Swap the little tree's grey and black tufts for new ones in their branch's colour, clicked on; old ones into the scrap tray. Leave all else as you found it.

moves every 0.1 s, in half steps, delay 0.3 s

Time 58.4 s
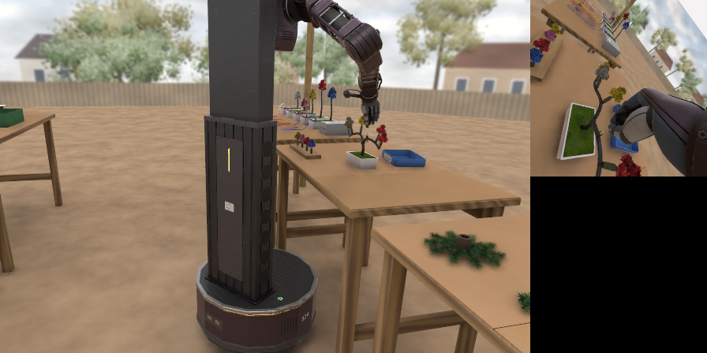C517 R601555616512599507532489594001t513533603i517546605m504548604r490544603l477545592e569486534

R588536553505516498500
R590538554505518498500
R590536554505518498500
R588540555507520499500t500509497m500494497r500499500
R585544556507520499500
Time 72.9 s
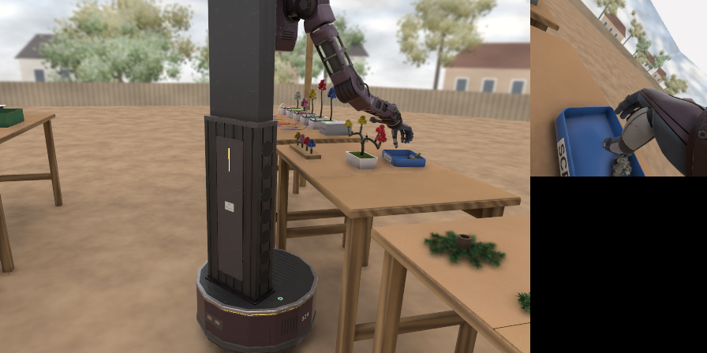C517 R648579651521597515574475562042t512512604i517567605m503567605r490567602l477569591e575521589

R410458561506498507500t500505500i500497500m500498500r500499500
R408458562506498507500t499500500i500499500m500499500r500498500l500498500e461512512
R407464559503498508500t500505499i500497499m500498499e480506502
R404470556504498506500t500499500i500499500m500499500e490504498
R399484552506498507500e489504495
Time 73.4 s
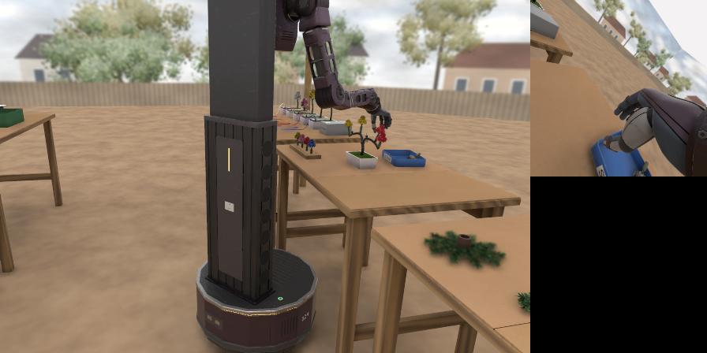C517 R626567666516597519575475562036t513516604i518564606m503565605r490565602l477567591e558527592

R394500543506498507500e488502493
R390512537504498506500e485502494
R390520531502500505500e486502497
R390522531504500506500e487502501
R390522531504498506500e489502506
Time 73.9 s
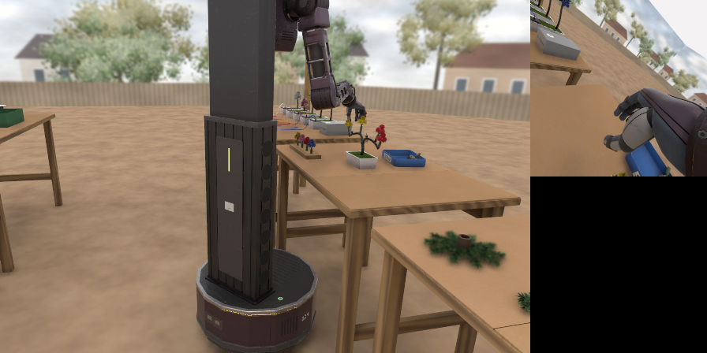C517 R600563679511597523576477561035t512516604i518563605m503564605r490564602l477566591e554529592

R390522531504498506500e492502514
R390522531e489502521
R390522531502498505500e468504526
R392522532504498506500e446506527
R395522529504500506500e437504526
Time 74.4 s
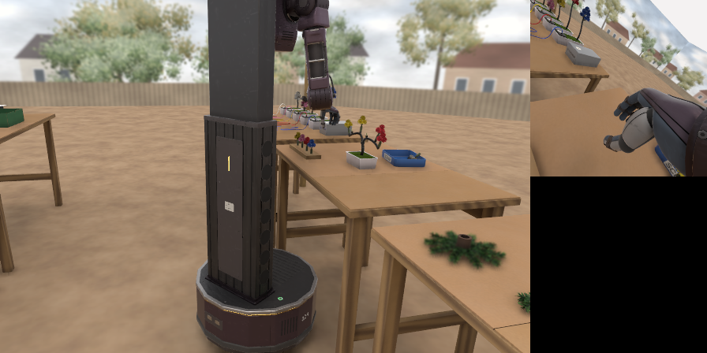C517 R572568688507596526576478561035t512515604i518563605m503564605r490564602l477566591e550529593

R405518526502500505500
R432514520
R453510513501498503500
R476504505
hold
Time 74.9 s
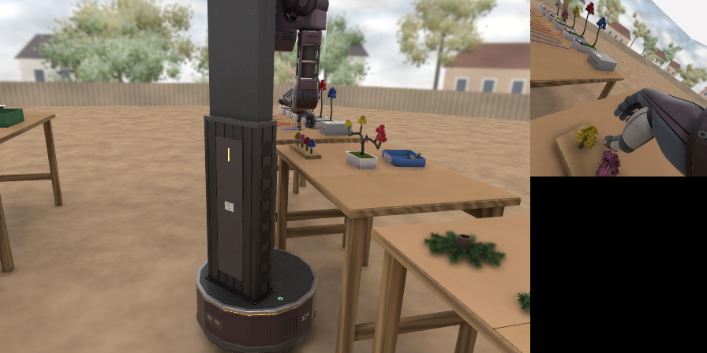C517 R547573696503596528577480561035t512515604i518563605m503564605r490564602l477566591e538530601

R499500502
hold
hold
hold
hold
R502502501
